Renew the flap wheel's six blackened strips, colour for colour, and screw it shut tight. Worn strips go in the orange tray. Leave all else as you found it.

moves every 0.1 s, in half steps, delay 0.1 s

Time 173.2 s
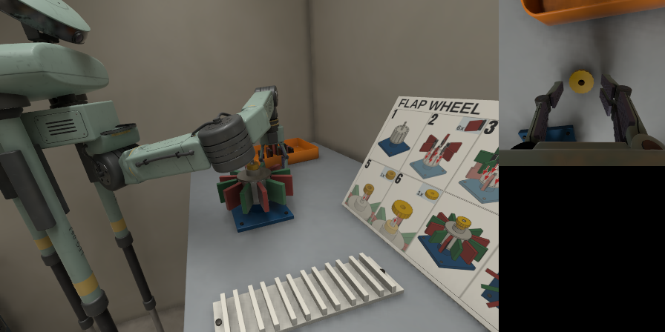C520 R511576450500600500600500508064e484529365

hold
R500512500
R500524502
R500532500
R498528500
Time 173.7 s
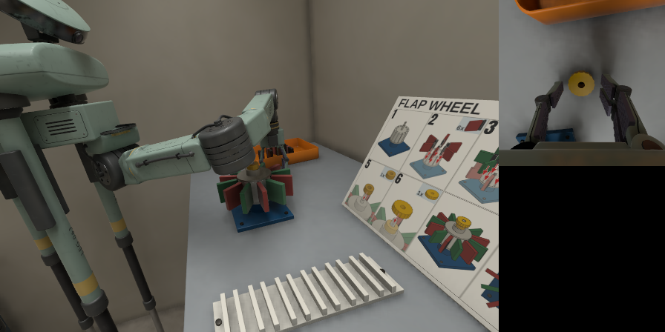C520 R511581450500600500600500507064e484531365

R500518500
hold
hold
R498500500500500500472
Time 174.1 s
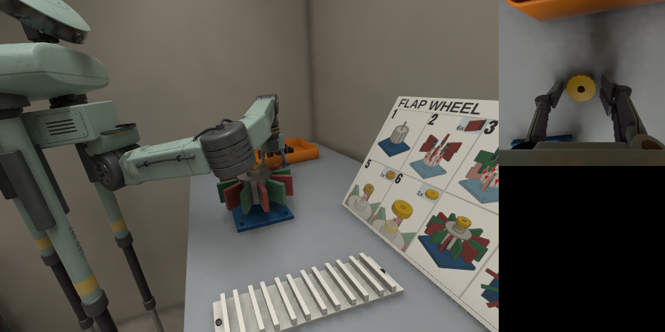C520 R511583450500600500600500507064e484532365

hold
hold
hold
hold
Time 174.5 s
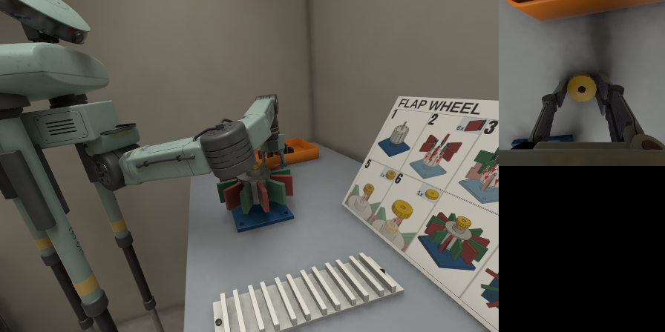C520 R511583450500600500600500507047e484532365

hold
hold
hold
hold
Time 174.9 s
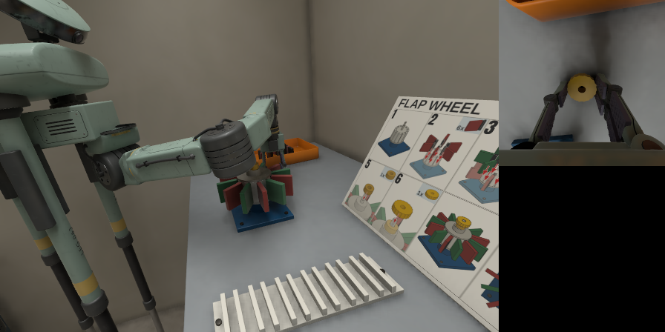C520 R511583450500600500600500507046e484532365

hold
R500490500
R500476500500498500500
R500452498500490500500
R498430492500478500500
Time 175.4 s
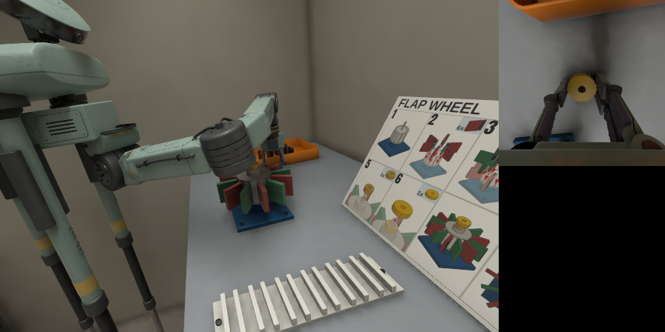C520 R511580450500600500600500509046e484529365

R494412482500454500500e482440492
R490408470500434500500e476442484
R485404450498418500500e463438467
R479410432498410500500e457456453
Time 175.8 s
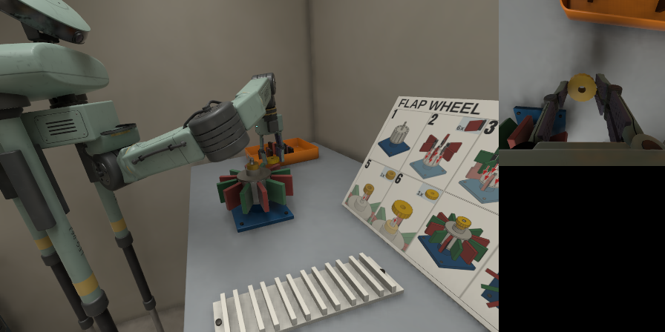C520 R509562446500600501590499544046e479518361

R473420414498408500500e443458439
R470432403500408502500e439472433
R470444399498410502500e431478429
R468454395498410502500e427484431
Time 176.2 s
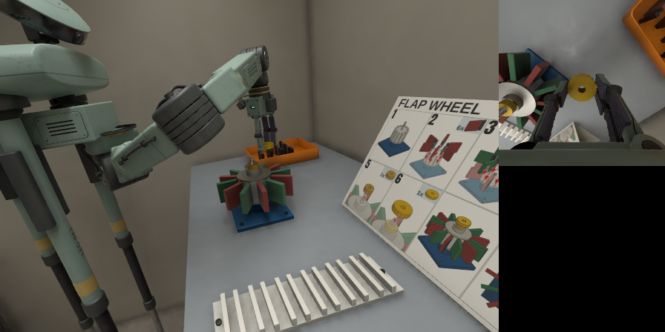C520 R504546428501600501544499590046e466512347

R468460395498410502500e423486435
R468466399498410502500e423488441
R471476410498420502500e425488449
R477486422498436500500e439504457
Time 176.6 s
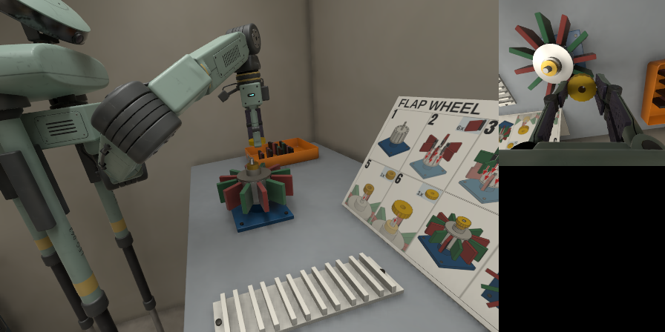C520 R497538407500600500482500598046e450509335

R483504440498456500500e451508465
R489522458498476502500e458504475
R494522476498490502500e472498486
R498514492e488502492
